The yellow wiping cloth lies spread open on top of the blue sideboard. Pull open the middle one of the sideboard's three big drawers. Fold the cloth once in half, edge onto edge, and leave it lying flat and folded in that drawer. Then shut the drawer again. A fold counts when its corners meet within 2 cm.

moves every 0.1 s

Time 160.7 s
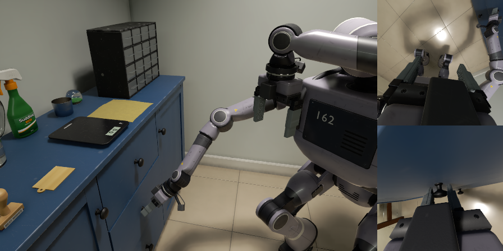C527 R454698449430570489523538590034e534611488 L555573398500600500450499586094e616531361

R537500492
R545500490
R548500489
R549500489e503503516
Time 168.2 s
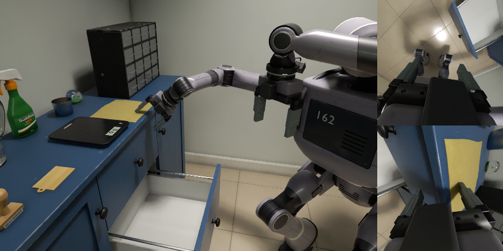C527 R457610487427566519436425514091e543577533 L555573398499600500450499586094e616531361

R522505495502501506469
R514498496502501507500
R504490497503500510500
R498483497504500513500
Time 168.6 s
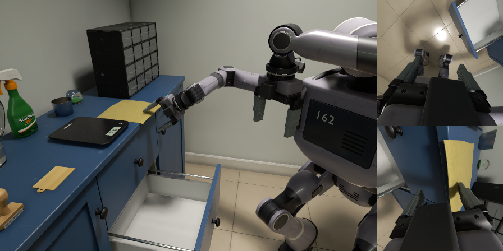C527 R463609486421557521444418513088e545578536 L555573398499600500450499586094e616532361

R497483496504500515500
R497486495504500515500
R498488496503500513500
R499492498502500507500
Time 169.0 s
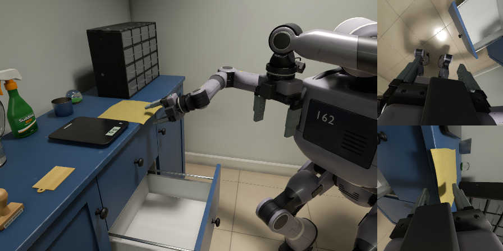C527 R461602484410536524464407507060e544579535 L555573398499600500450499586094e616531361

hold
R500500499500500501500
hold
hold
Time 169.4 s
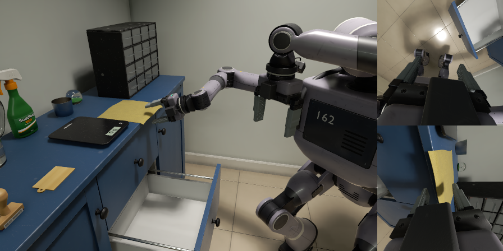C527 R461601483409534524467406506060e544579535 L555573398499600500450499586094e616531361

R500500501500500499460
R500500501500500499460
R500500500500500500460
R500500500500500500460
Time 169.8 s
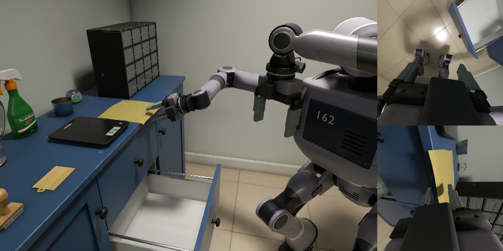C527 R461601484409535524466406506039e544579535 L555573398499600500450499586094e616531361

R500500500500500500476e500496499
hold
hold
hold
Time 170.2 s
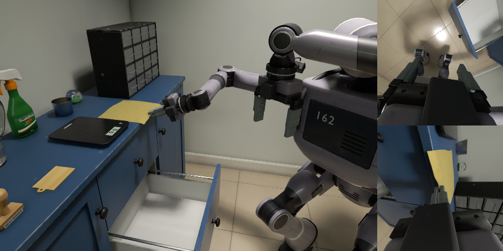C527 R461601484409534524466406506002e544578535 L555573398499600500450499586094e616532361

hold
hold
R499499500499500496500
R498498500498500491500
R498496501497500487500
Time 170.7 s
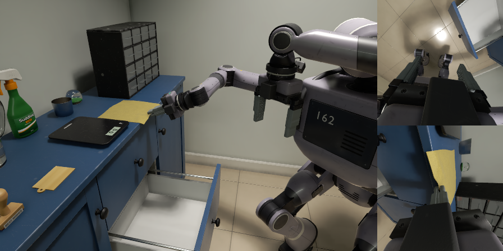C527 R461601484412542523458409508002e544577535 L555573398499600500450499586094e616532361

R498495501496500485500
R498495501496500483500
R498494500496500483500
R497494500495500483500
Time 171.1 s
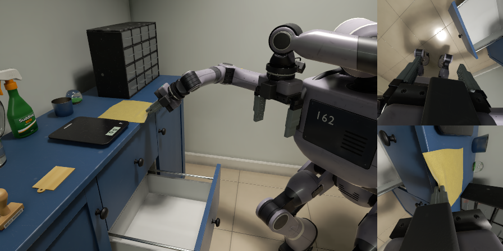C527 R460598484425563520438423514002e543574532 L555573398499600500450499586094e616532361

R496494501495500483500
R495494501495500483500
R494493502496500483500
R491492503496501483500
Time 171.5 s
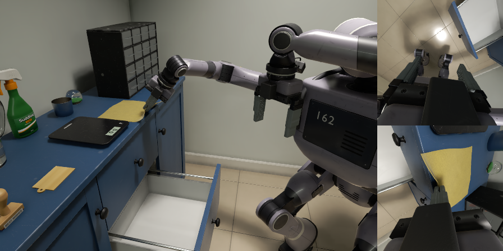C527 R458596485444581515421442519002e539571526 L555573398499600500450499586094e616532361

R487492504496501483500
R482493505496501486500
R478493506497501490500
R473496508499501497500
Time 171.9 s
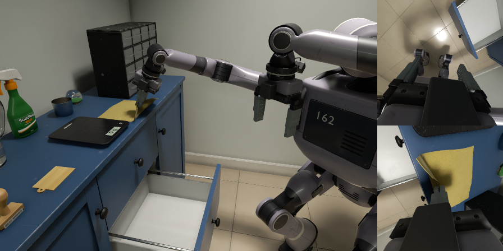C527 R450592487460591511412459522002e534566512 L555573398499600500450499586094e616532361

R470498510501502504500
R467501511503502510500
R468501511505502514500
R473502510505502514500
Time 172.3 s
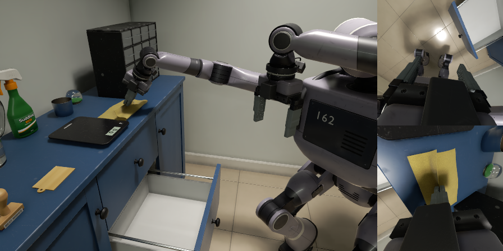C527 R437593491448584516419446522002e532566503 L555573398499600500450499586094e616532361

R478502508503501512500
R487501504502500507500
R495500502
hold
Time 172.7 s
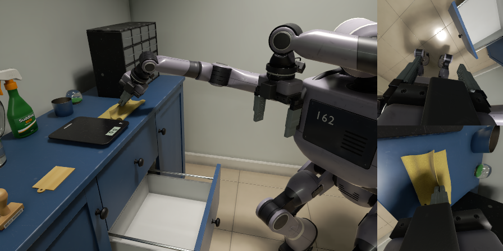C527 R432593492442579518424439521002e531567503 L555573398499600500450499586094e616532361

hold
hold
R492503503501502505500
R485507505502503508500
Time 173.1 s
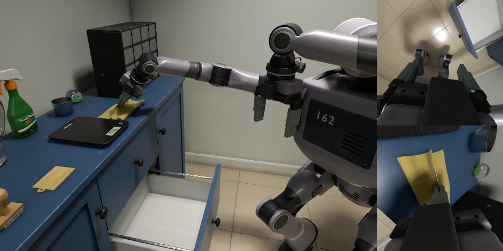C527 R431593493440577519426437521002e531568503 L555573398499600500450499586094e616532361

R483510505503503509500
R485510504503502508500
R491506502502501506500
hold
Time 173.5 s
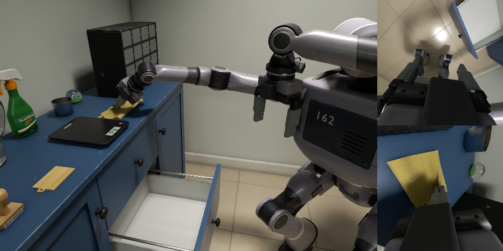C527 R425597494432570524433428521002e531571502 L555573398499600500450499586094e616532361

hold
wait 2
R500500500500500500514
hold
R500500500
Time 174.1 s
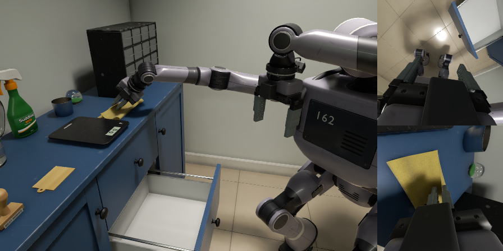C527 R425597494432569524434428521014e531571503 L555573398499600500450499586094e616532361

hold
R496499501501500502500
R489497504502500508500
R487493504502501510500e500499501
